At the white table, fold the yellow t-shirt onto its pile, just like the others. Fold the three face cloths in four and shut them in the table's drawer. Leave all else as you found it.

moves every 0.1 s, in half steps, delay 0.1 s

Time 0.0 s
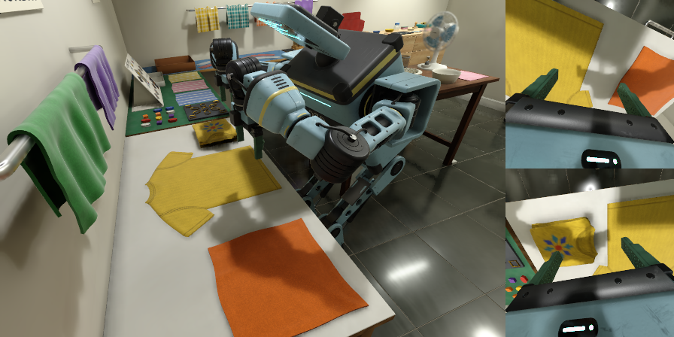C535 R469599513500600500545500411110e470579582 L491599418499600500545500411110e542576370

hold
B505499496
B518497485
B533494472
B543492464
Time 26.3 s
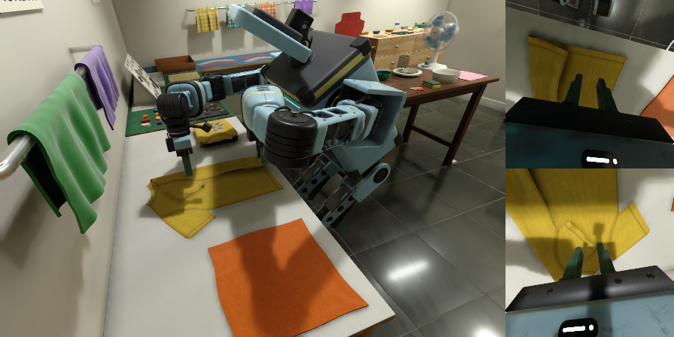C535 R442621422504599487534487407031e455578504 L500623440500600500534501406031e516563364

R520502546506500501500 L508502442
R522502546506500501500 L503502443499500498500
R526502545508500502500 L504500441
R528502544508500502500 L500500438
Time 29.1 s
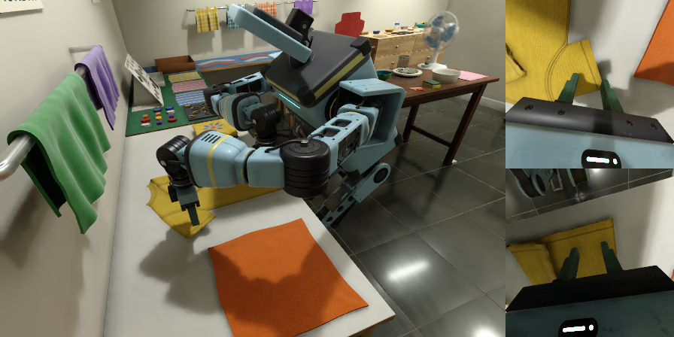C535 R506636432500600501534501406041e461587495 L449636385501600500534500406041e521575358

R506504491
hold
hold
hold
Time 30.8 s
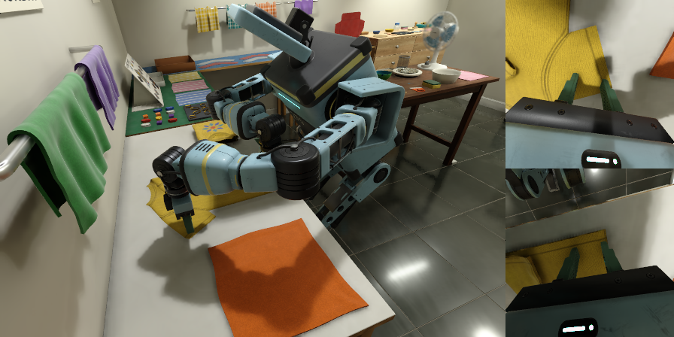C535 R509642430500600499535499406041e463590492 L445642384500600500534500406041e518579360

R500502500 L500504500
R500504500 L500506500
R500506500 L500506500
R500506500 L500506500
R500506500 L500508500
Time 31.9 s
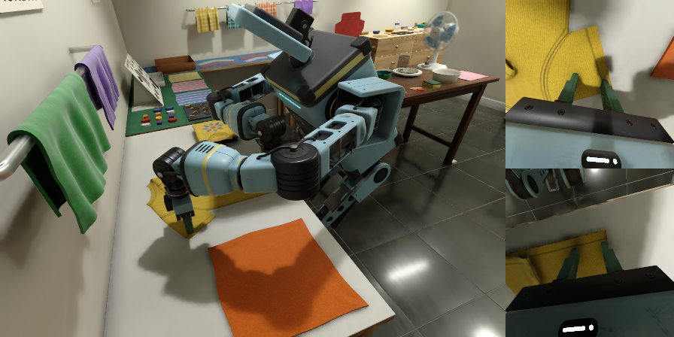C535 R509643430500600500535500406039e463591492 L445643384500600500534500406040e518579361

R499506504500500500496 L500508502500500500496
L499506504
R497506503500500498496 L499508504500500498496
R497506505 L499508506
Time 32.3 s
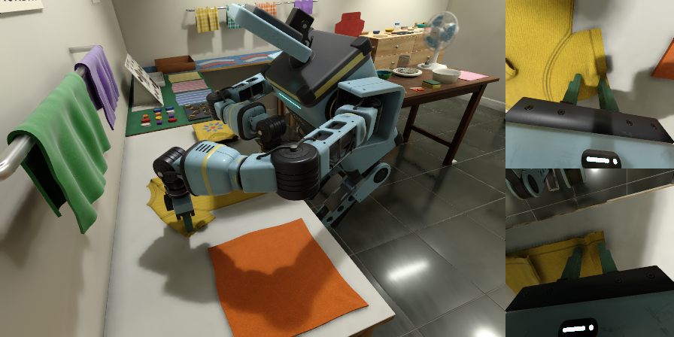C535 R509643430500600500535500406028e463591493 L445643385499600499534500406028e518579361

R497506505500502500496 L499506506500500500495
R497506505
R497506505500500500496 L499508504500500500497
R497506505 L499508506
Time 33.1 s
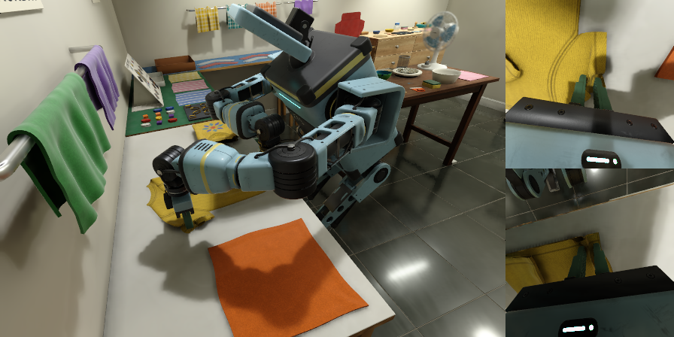C535 R508643432500600499534499406012e462591494 L444643386500600499534499406012e517579362

R497506505502500500497 L499508504500500500497
L499508506
R497506505500500500497 L499506506500500498497
R497506505 L499506506
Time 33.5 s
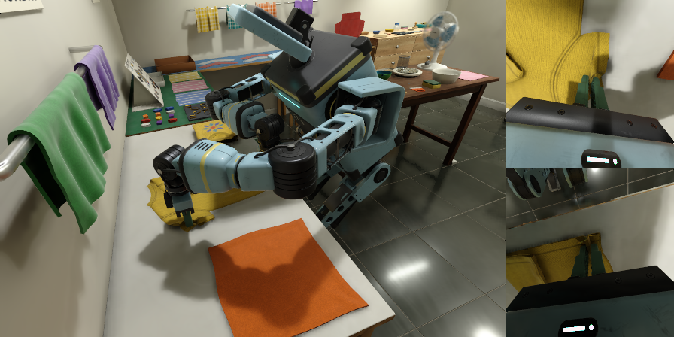C535 R508643433500600500534500406004e462591495 L444643387499600499534500406004e516579362

R497506505
R497506505 L499508504
R498506508 L497508505
R499506506502500499490
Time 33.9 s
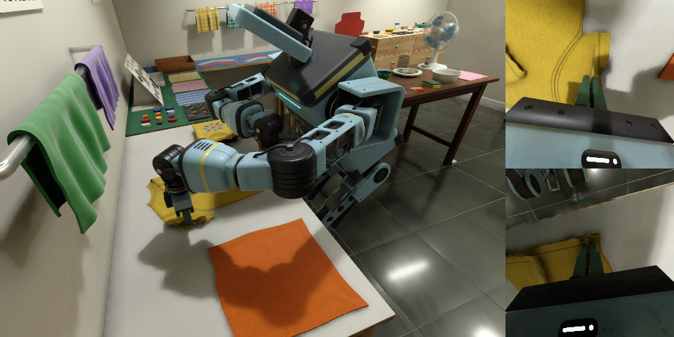C535 R508643433500600499534499406004e461591496 L444643388500600499534500406004e516579362

hold
hold
hold
hold
R498502501496498499500 L499494504
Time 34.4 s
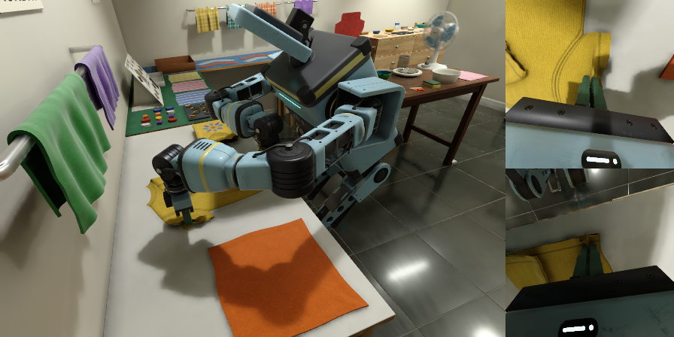C535 R508643434501600500534499406004e461591496 L443643388500600499534500406004e516579363

R498496501492498498500 L499480506502502500500
R497490503490500498500 L498468508
R499486504488500497500 L498466510
R499486504489500495500 L495468511
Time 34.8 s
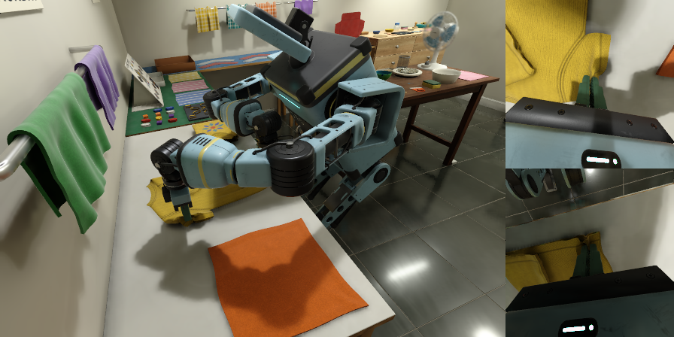C535 R507642434502600494534494406004e459592498 L443638389500600500533501406004e516578362

R499488506489500495500 L492470515
R499488506491500496500 L491470519
R498486508491500496500 L493472521
R498488508491500496500 L492474523
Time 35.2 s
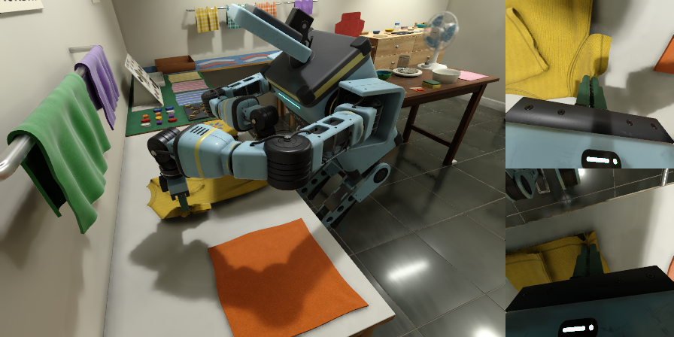C535 R507639435505599486534485407004e457592503 L442632393500600500533500406004e514575364

R498490508492500498500 L490474526
R496490507492500498500 L489476530
R496488509492500498500 L489478530e483480521
R495490511495500497500 L488482532e483484521
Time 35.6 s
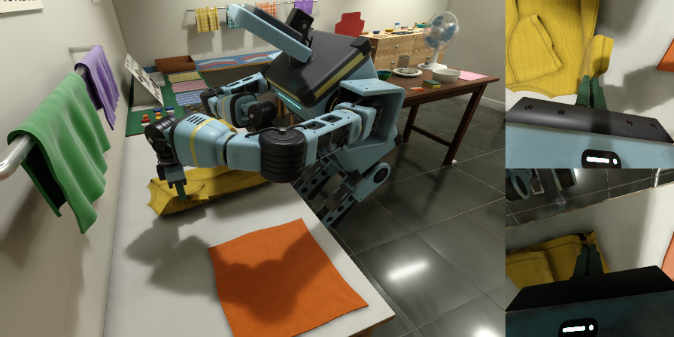C535 R506637437507598480534479408004e455593507 L440627399500600501533501406004e511573367

R497492512495500497500 L488482534
R497494512 L487488536
R497492512496500499500 L485486536
R495494513 L487492538
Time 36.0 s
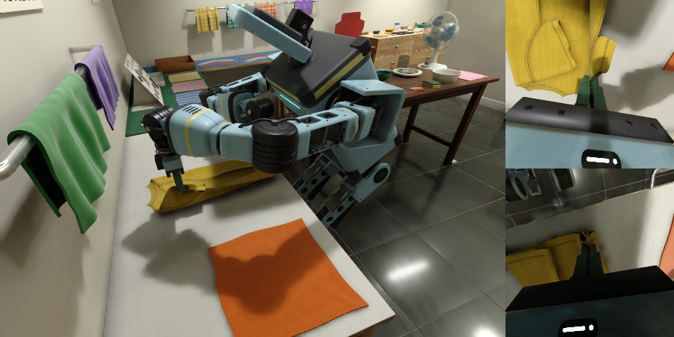C535 R506635440508597477534475409004e453593511 L437623406500600500533501406004e507570372

R495496511 L487492538
R495496511 L485496537
R497498512 L485500537
R497500514502500500500 L487504538
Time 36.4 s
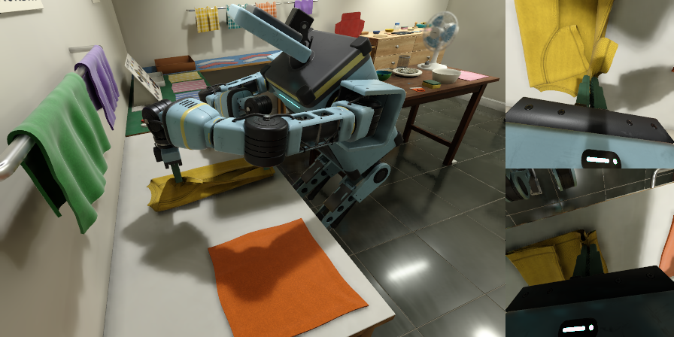C535 R505634442508597476533475409004e452593514 L434622414500600501533501406004e503570378

R495500511 L487504538
R495500511504500501500 L487506536e483498529
R495502511506500501500 L486510534e485496529
R495504511505500503500 L486514532
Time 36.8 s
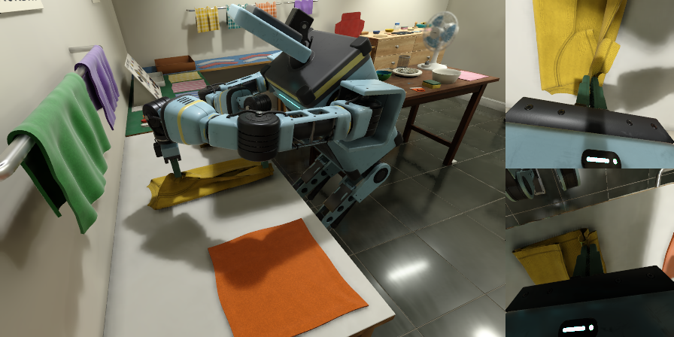C535 R504634445508597478534477409004e451593516 L431623422500600500533500406004e499570384

R498506510505500503500 L488516532
R498508510508500502500 L491518531
R498506508508500502500 L489518528
R496508507508500502500 L490522524
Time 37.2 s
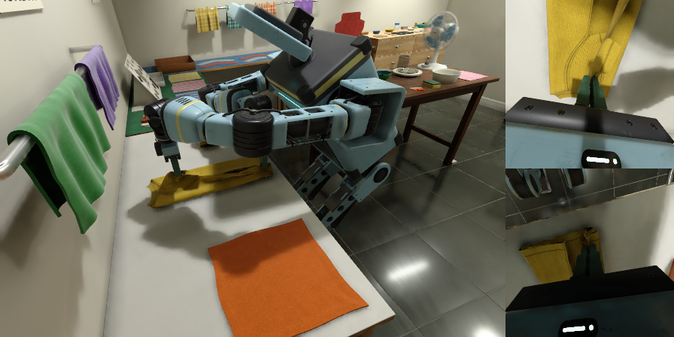C535 R503635447506598483534482408004e451591516 L428626429500600500533500406004e496571390

R496508507509500504500 L492524523
R499510506509500504500 L493526519
R499510506509500504500 L494528517
R499510506511500505500 L495530513
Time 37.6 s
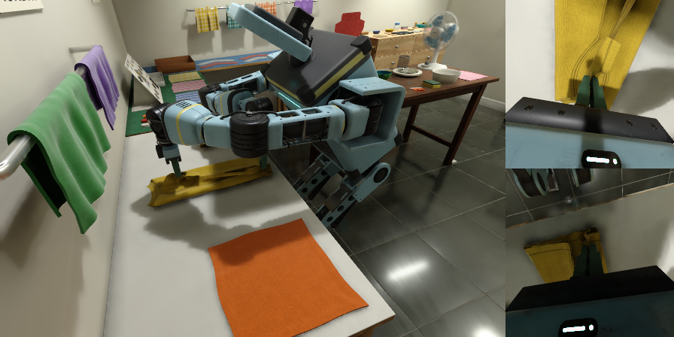C535 R502637449503600491535490407004e452591513 L427632434500600500533501406004e494575395

R499510504512500503500 L495530511
R500512502512500503500 L497530505
R500512500509502504500 L499530504
R500508500505500503500 L500518502
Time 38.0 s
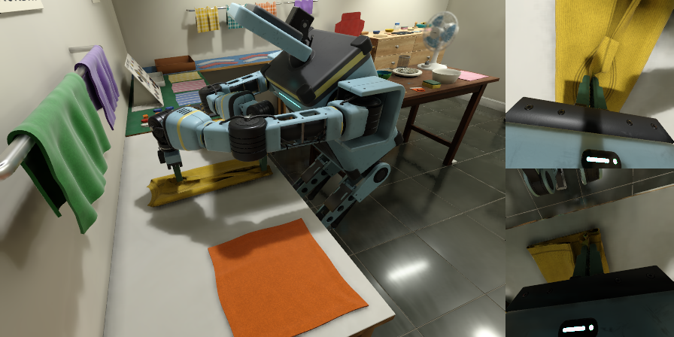C535 R502639449501600498535498406003e453590511 L426638436500600500533500406004e493578397

hold
R500500500502500500500 L500500500
R500500500
hold
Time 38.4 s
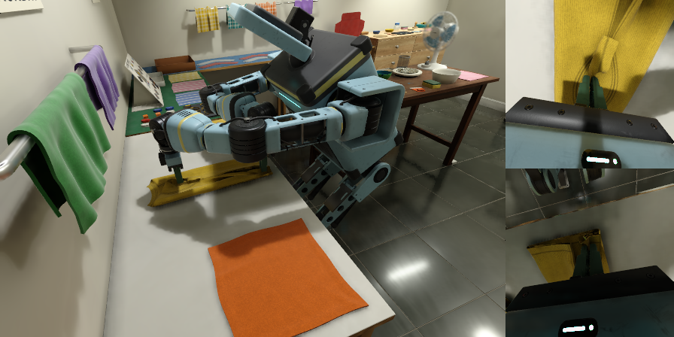C535 R502640449499600500535500406003e454590509 L426639436500600500533501406004e493579397

R500496498
R503490495
R504488493 L500500498
R504488491500502498500
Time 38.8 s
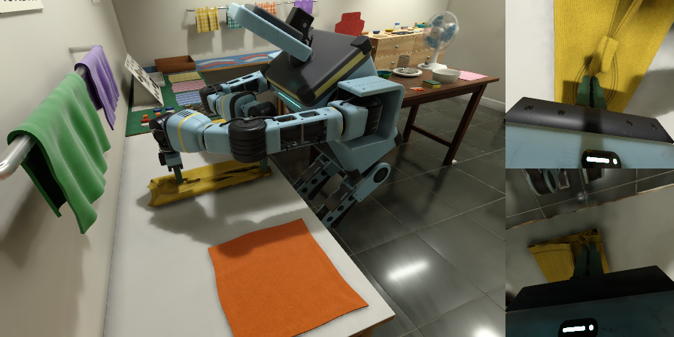C535 R503638448499600500535500406003e454589508 L426639436500600500533501406004e493579397

R505490489 L500500498
R505492487 L500500498
R506496485 L501500496500498498500
R506500483
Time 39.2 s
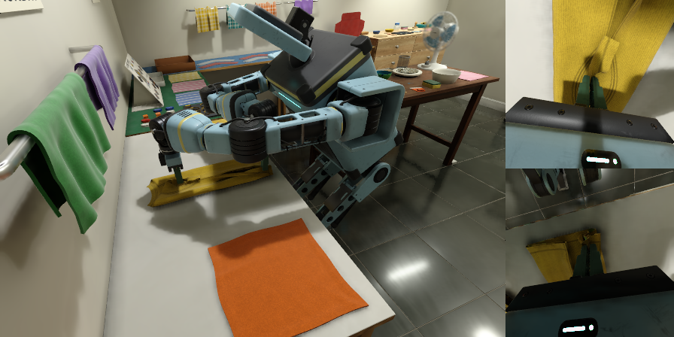C535 R504637446500600500534500406003e455589506 L426639435500600500533501406004e493579397

R506502485 L500502498
R505504487 L500502498
R504508493 L501500496498500500500
R501512496
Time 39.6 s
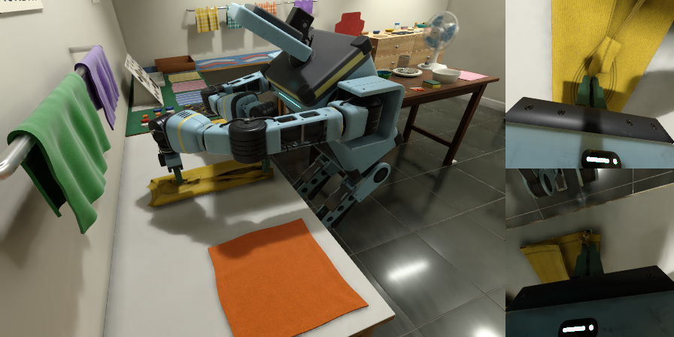C535 R505637443500600500534500406003e456589503 L426640435501600501534500406004e493579397

R500514498e498498500 L499500498
R500512498e499500498 Le502494500
R500508500 L500500498
hold
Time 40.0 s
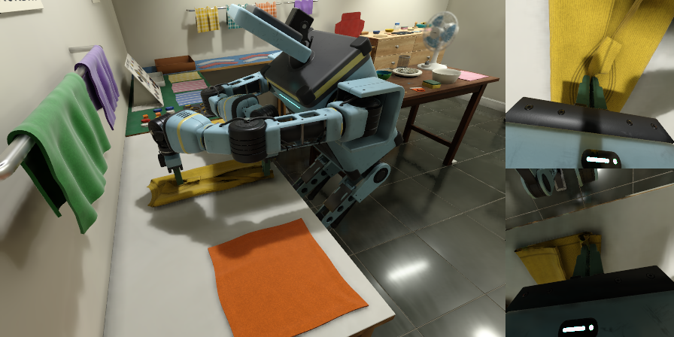C535 R505640442500600500534500406003e456589503 L426640434501600500534500406004e493579397

hold
hold
hold
R500496500504500501515 L500498500504500501515
R500492500507500504519 L500494500507500504518
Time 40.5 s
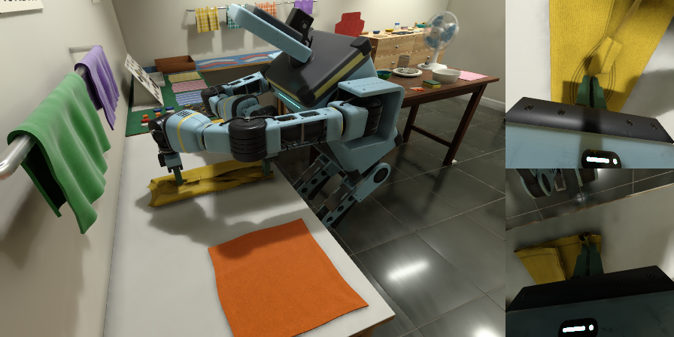C535 R505640443500600501534501406003e456590503 L426639434501600500534500406005e493579397

R502490499509500504500 L500494500509500504500
R502492499509500504513 L500496500509500504511
R500496500507500504500 L500496498509500504500
R500498500508500502504 L501496496509500504504
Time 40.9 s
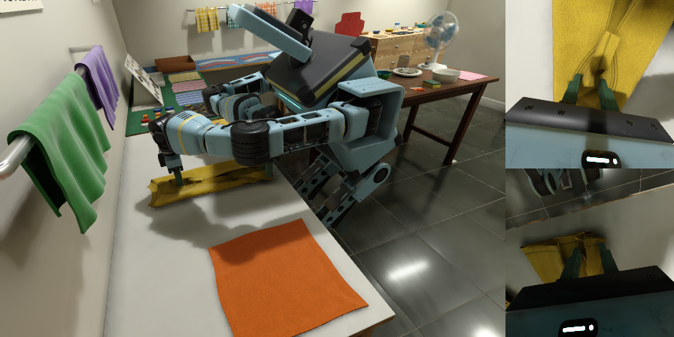C535 R505638442497600507534508406033e458588499 L426638434498600507534507406033e495579393

R500500498510500502500e508486485 L503498497507500504500
R501500496509500504503e511478480 L503500497508500502503
R501502496509500504500 L501502494510500502500
R501504496510500502504 L502502492509500504504
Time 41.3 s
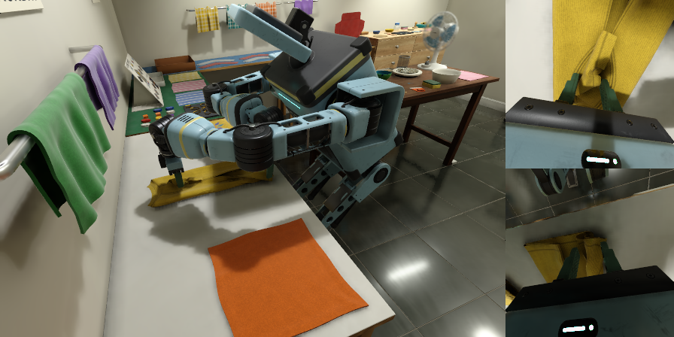C535 R505638442495599514533515407040e461584495 L427638433495599514534515407040e497580388

R503504495508500502500e512488482 L504504491509500504500
R503504497507500504500e510482486 L504504491510500502500
R500504502505500503500e507478489 L500504502508500502500
R495502511504500501500e498480501 L495504513506500501500
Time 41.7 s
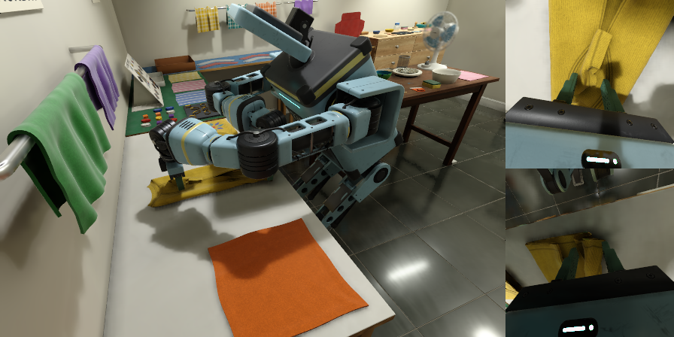C535 R506639441493598520533521408044e462582492 L427639431493598520533521408044e499582384

R492500517502500500500e494486507 L493502521504500501500
R494500517504500501500 L493502519504500501500
R494500515 L494502517503500503500
R494500515504500501500 L494500517503500503500
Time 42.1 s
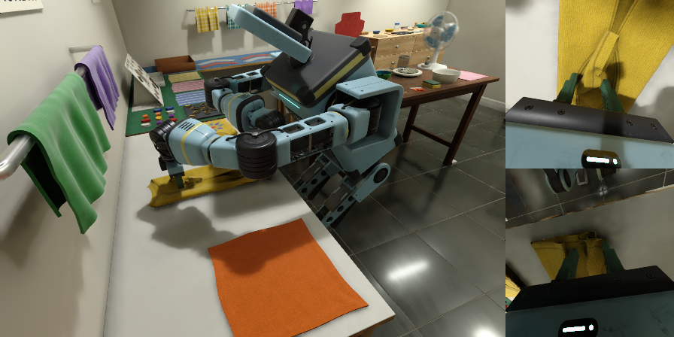C535 R504639445492597522533524409044e461579494 L426639436492597523533525409044e498583385

R494502517 L491500519504500501500
R494502517504500501500 L491500519
R492502517 L493500519502500500500
R494500515504500501500 L493498519503500503500
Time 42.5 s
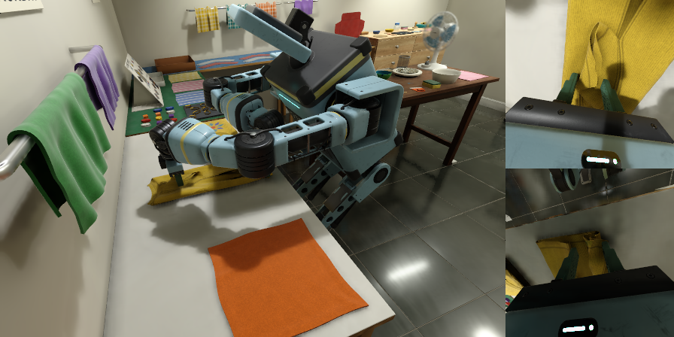C535 R503640448491597524533526409044e460579495 L424639439491596525533526409044e497584388

R494500515 L493500519
R494500515503500503500 L493500519504500501500
R494500517 L493500519
R494500517502500500500 L494500517502500500500
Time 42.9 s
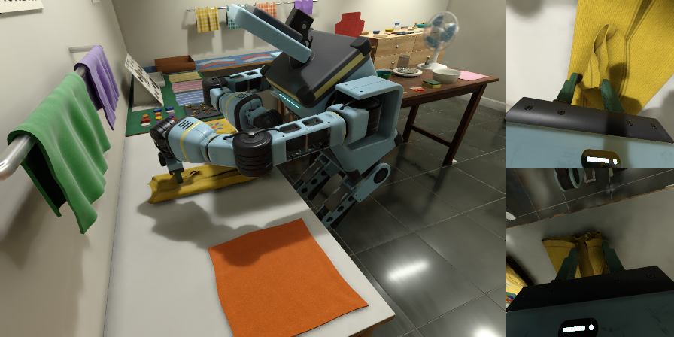C535 R502640451490596526532528410044e459579497 L423639443490596527533529410044e496585390

R494500517 L493500519504500501500
R494500515502500500500 L493500519e498496510
R494500515e496490507 L493500519504500501500
R494500517502500500500e496480507 L491500519
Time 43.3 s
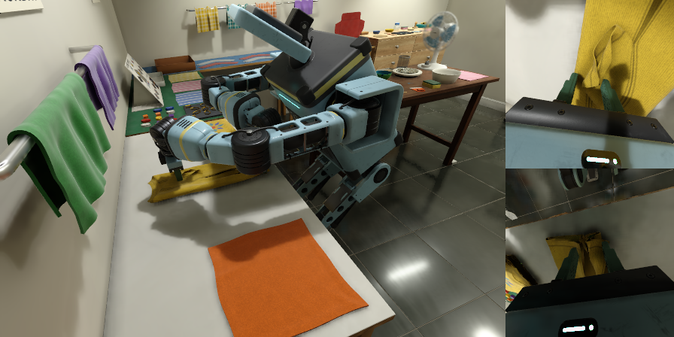C535 R500640455490596527532529410044e458579499 L422639447490595529532531411044e495585393

R494502515502500500500e496478507 L493500519501500502500
R494500515e496480509 L493498519503500503500
R494500515502500500500e496486509 L493498519
R494498517 L493498519504500501500
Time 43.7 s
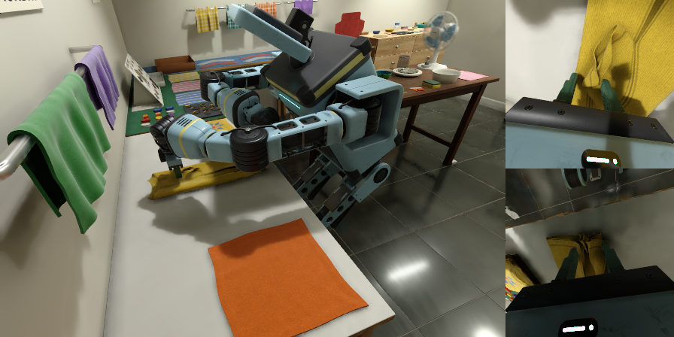C535 R499640459489595529532531410044e456574502 L420639452488594532532534411044e494585396

R493488519 L493488521
R491476520 L495476521500500500500
R490470522496500499500 L500468516496500499500
R490468526495500497503 L507464506492500498503
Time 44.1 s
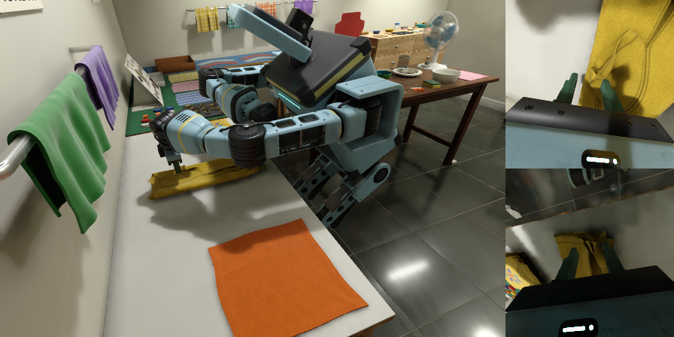C535 R497636462489595528532530410044e455572505 L419635456489594532532534412044e493584399

R487466530491500496500 L515462496489500495500
R484464533487500495495 L521460489487500495495
R481464535487500495500 L526460477487500495500
R481466537487500495500 L532462469489500495500
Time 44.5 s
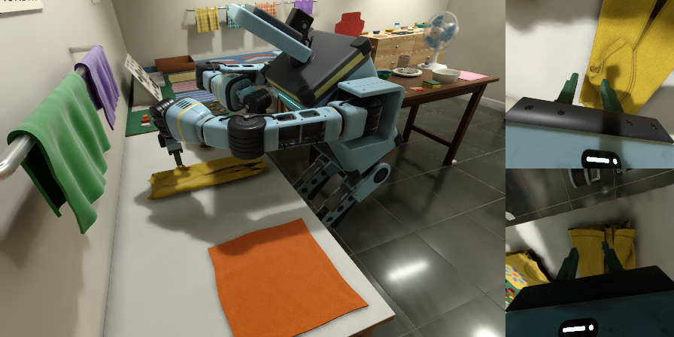C535 R495629469493598520533522408042e451569516 L423627455491597524533526409042e492578399

R483470535489500495500 L537466459489500495500
R484472531489500495500 L537468456489500495500e520468460
R485476529490500498500 L540474452491500496500
R486482525492500498503 L538478452493500496503
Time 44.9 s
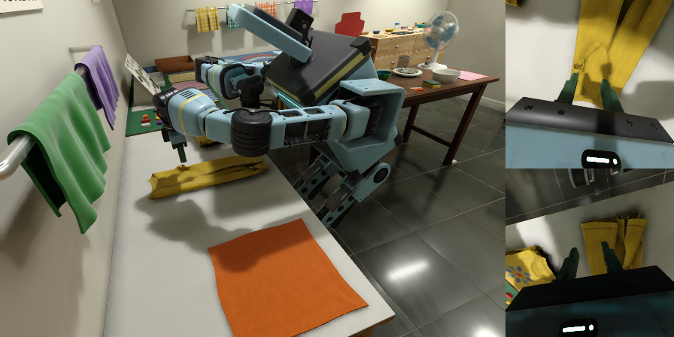C535 R491622476496599511534512407042e447567531 L430620446494598516534517408042e495572392

R492490515 L524488469495500497500
R497496505499500498496
R500500502 L500502500500502500496
hold
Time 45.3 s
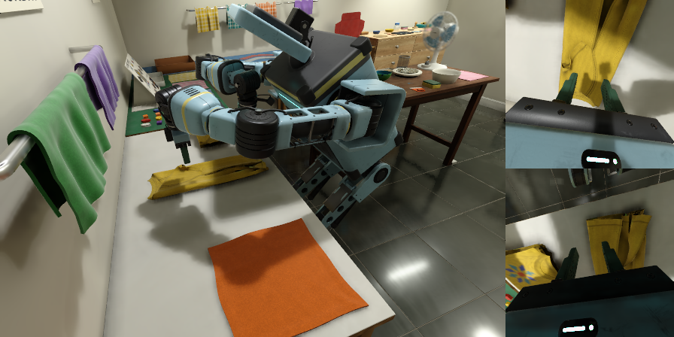C535 R489620479497600508534508406041e447567538 L434618440495599513534514407042e498569386

L500500500500500500500
hold
hold
hold
R499504498496500499497 L517500490502500500497
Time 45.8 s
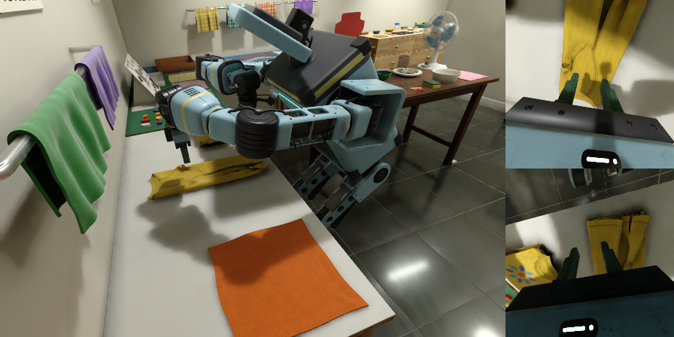C535 R489620479497600508534509406041e447567538 L434618440495599513534514407041e498569386

R497506497494500499504 L534500477506500501493
R495508495492500498500 L544500472508500502500
R495508495490500498497 L546502472508500502497
R493508496491502496500 L547502474507500504500e540504446
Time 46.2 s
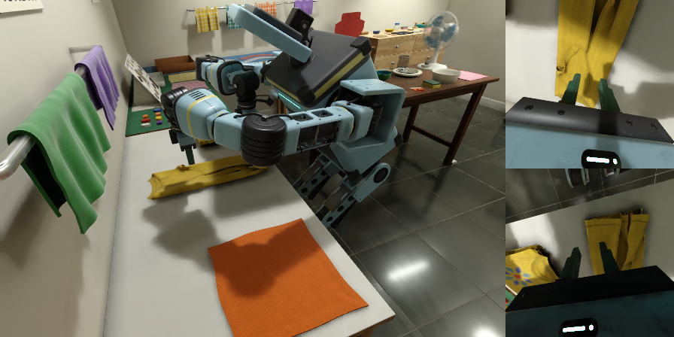C535 R489622478499600504534504406032e446569541 L442618436494598517533518408031e505571375

R493510496491502496496 L549504475508500502495e544504447
R495510495489500495500 L553504476508500502500e548504448
R495510495488498497497 L557506477510500502495
R493512494486500497500 L560508480510500502500
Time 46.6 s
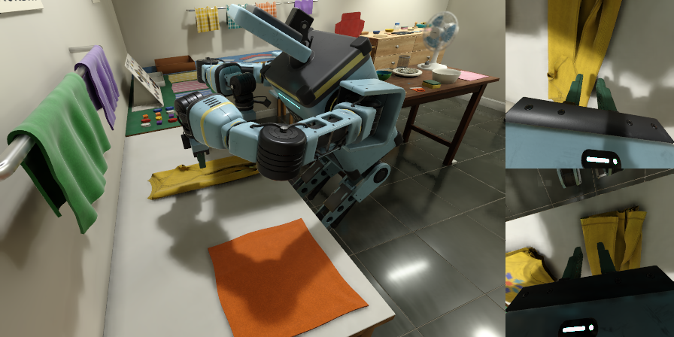C535 R487624477501600497534497406028e446571545 L451618431492597522533524409026e512572366

R491514494487500495495 L563510484510500502495
R491512494487500495500 L562510492512500503500
R493512494487500495496 L562510499512502503497
R491512494487500495500 L563512503513502499500
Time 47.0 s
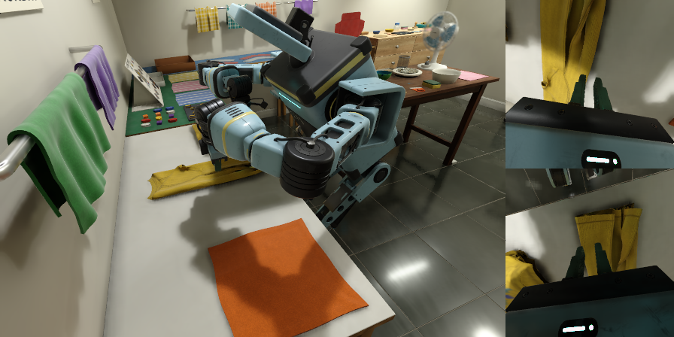C535 R486627476505599486533485407016e446577552 L466621428489594531532533411013e527576354

R491512496487500495496 L564514507515504496497
R491512494486500497500 L565518512518506494500
R493512494486500497497 L565520514518506494500e549518475
R493512494487500495500 L562522515515504496500
